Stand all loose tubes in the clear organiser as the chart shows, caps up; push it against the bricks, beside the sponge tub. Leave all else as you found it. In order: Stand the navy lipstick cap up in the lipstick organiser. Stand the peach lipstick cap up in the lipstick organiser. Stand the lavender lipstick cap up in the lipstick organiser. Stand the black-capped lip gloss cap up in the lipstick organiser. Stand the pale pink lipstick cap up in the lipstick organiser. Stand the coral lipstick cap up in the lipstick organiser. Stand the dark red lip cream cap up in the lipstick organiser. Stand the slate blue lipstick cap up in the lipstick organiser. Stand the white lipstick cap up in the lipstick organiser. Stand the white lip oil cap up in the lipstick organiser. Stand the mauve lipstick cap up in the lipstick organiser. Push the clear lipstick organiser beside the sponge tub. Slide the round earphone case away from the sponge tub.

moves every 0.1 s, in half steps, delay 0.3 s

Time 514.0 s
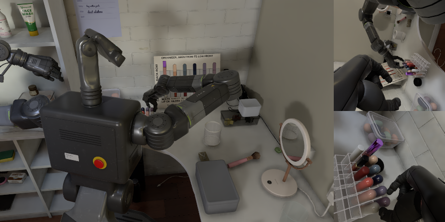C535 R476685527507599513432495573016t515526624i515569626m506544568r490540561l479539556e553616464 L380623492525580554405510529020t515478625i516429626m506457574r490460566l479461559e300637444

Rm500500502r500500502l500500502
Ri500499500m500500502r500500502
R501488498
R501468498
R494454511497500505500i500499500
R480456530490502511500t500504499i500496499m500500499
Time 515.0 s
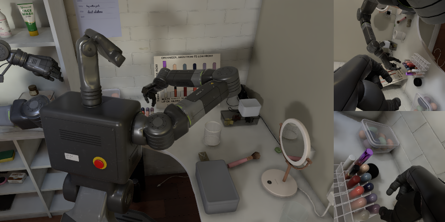C535 R473677530502600508433495574012t515527624i515566625m507543574r490540566l478539559e552612464 L380623492525580554405510529020t515478625i516429626m506457574r490460566l479461559e300637444

R476540542474510532500t500501500
R476542542476510533500t500503500i500497500m500500499r500500499l500500499
R475544539477512531500t500500501i500502500m500500501r499500500l499500500
R474546541478512529500t500504499i500497499m501500500r500500499l500500499
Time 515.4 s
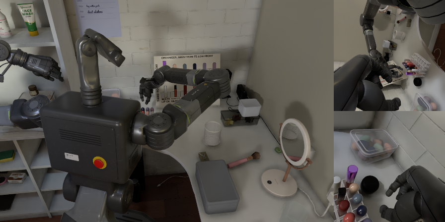C535 R464683541481597488440498580011t515528624i515565625m506544573r490540566l479539560e545622475 L380623492525580554405510529020t515478625i516429626m506457574r490460566l479461559e300637444

R474542536483510525500t500499501i500501501m500500501r500500501l500500501e467560524
R477534531488506519500t500499500i499500501e469546520
R484520521494504511500
R493510510
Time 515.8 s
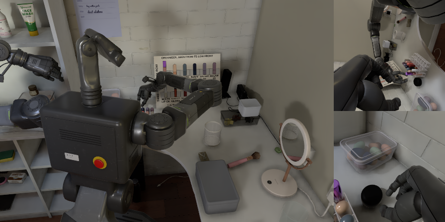C535 R459691547463590477446500584008t515531624i516564624m507543574r490540565l478539559e540633479 L380623492525580554405510529020t515478625i516429626m506457574r490460566l479461559e300637444

hold
hold
hold
R506514497
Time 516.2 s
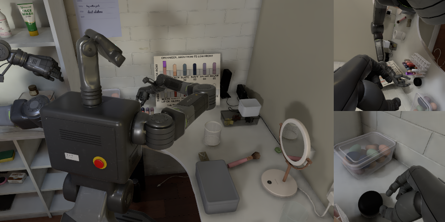C535 R456695551457586474448500585010t515529624i515565626m506543574r490540566l479539560e536640482 L380623492525580554405510529020t515478625i516429626m506457574r490460566l479461559e300638444

R509530496
R509544496
R505544498
R503538499
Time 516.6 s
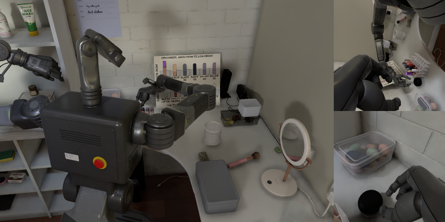C535 R456696551457587474448500585010t515529624i515565626m506543574r490540566l479539560e536640481 L380623492525580554405510529020t515478625i516429626m506457574r490460566l479461559e300638444

R501526498
R497514496
R490504493
R481498488
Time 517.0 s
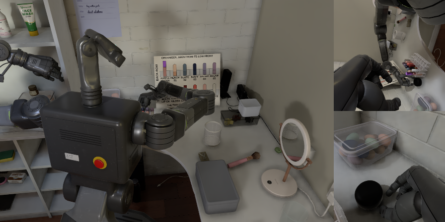C535 R457705551457586474448500585010t515529624i515565626m506543574r490540566l479539560e535646481 L380623492525580554405510529020t515478625i516429626m506457574r490460566l479461559e300638444

R476496485
R471498483e495482506
R467498481e494480508
R465496480e490482511
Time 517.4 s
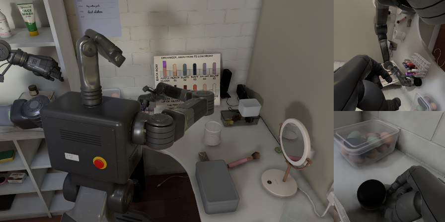C535 R455706549457587474448500585010t515529624i515565626m506543574r490540566l479539560e534647481 L380623492525580554405510529020t515478625i516429626m506457574r490460566l479461559e300638444

R468498479e492488507
R468498479e491486509
R470498480e491488509
R471498483e489488508
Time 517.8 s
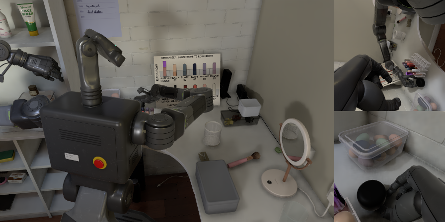C535 R447706545457587474448500585010t515529624i515565626m506543574r490540566l479539560e533643483 L380623492525580554405510529020t515478625i516429626m506457574r490460566l479461559e300637444

R476496485e489488508
R483498489e492492507
R490498493e495494504
R501490498e500494500
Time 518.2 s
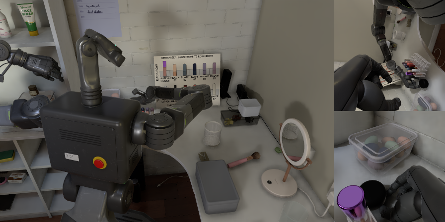C535 R442706542457587474448500585010t515529624i515565626m506543574r490540566l479539560e531641484 L380623492525580554405510529020t515478625i516429626m506457574r490460566l479461559e300637444

R508478502e505490498
R510464503e508482497
R508456502e507476499
R504450502e505472498
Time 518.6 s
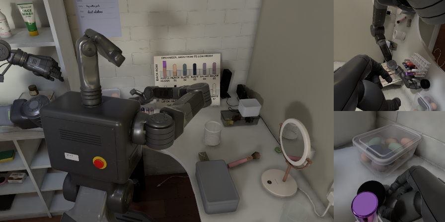C535 R441705541457587474448500585010t515529624i515565626m506543574r490540566l479539560e531640485 L380623492525580554405510529020t515478625i516429626m506457574r490460566l479461559e300637444

R503458499e505476498
R501472498e503484499
R501488498e500494500
hold
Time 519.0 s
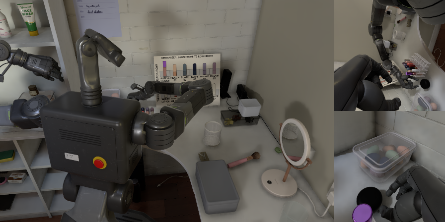C535 R442697542457587474448500585010t515529624i515565626m506543574r490540566l479539560e532636484 L380623492525580554405510529020t515478625i516429626m506457574r490460566l479461559e300637444

hold
hold
R509490500501500498500t500495500i500505500
R520482501t500489500i500510500
R532470503504494493500t500485500i500515500
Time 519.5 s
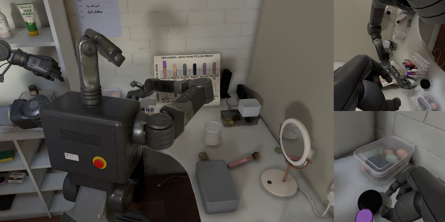C535 R442695542457587474448500585010t515529624i515565626m506543574r490540566l479539560e532634484 L380623492525580554405510529020t515478625i516429626m506457574r490460566l479461559e300637444

R541464503508488489500t500485500i500515500
R547452504514480482500
R550446499516474479500
R548444494517472475500
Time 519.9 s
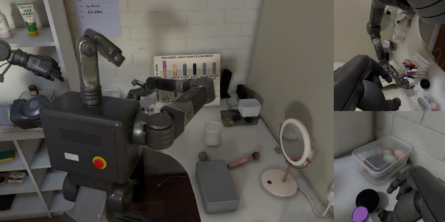C535 R445692542459588474447500585024t515520625i515574626m506544574r490540566l479539560e534632483 L380623492525580554405510529020t515478625i516429626m506457574r490460566l479461559e300637444

R545444487519472476500
R538448479521472477500
R533450472523470478500
R527454462524470479500e522456475
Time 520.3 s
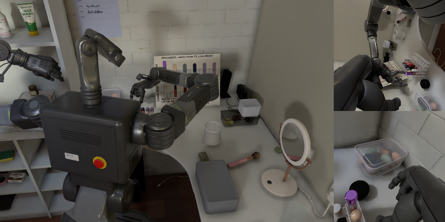C535 R455683543475594479434500576039t515510624i515584626m506543574r490540566l479539560e538627481 L380623492525580554405510529020t515478625i516429626m506457574r490460566l479461559e300637444

R520460454524472481500
R509470444524472483500
R501480437526472484500
R495494436526472484500
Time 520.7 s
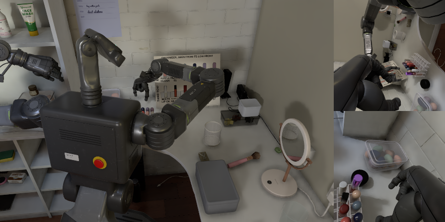C535 R462674539493599491421500561039t515510624i515584626m506543574r490540566l479539560e542619476 L380623492525580554405510529020t515478625i516429626m506457574r490460566l479461559e300637444

R491504435526472484500
R488516437527470487500e516486479
R487526439528472490500
R490536441530472491500
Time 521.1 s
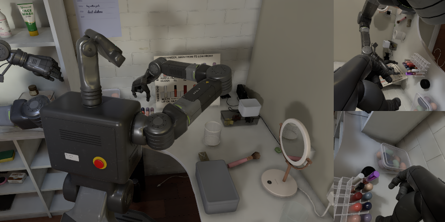C535 R463670527505599511410500543039t515510624i515584626m506543574r490540566l479539560e548613469 L380623492525580554405510529020t515478625i516429626m506457574r490460566l479461559e300638444

R491544443529472492500
R494554447529472492500
R495560453528472494500
R500564457526474498500
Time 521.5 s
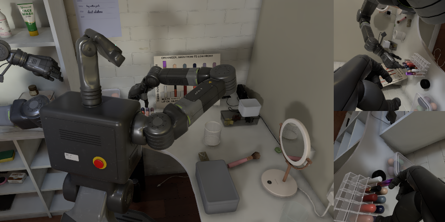C535 R461675516509594532403500525039t515510624i515584626m506543574r490540566l479539560e551614466 L379623492526580554405510529020t515478625i516429626m506457574r490460566l479461559e300637444

R503560468521480499500
R507548479512488499500
R505532487
R505514496
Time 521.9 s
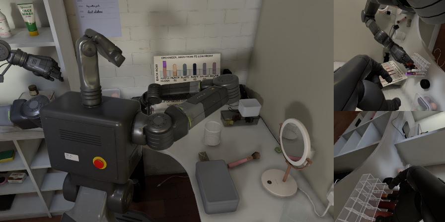C535 R459685508505588548400500509039t515510624i515584626m506543574r490540566l479539560e554622464 L379623492526580554405510529020t515478625i516429626m506457574r490460566l479461559e300637444

hold
hold
hold
hold
